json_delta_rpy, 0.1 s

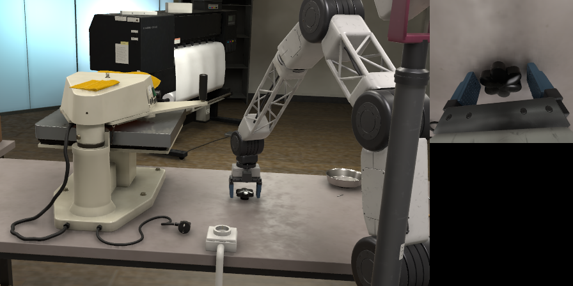R 757 -233 20, 0 0 -100, -62 -79 0, 84. Camera -573 1097 731, 72 -64 -27, -66 -75 3

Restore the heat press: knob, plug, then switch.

{"arm": {"grip": 0.59}}
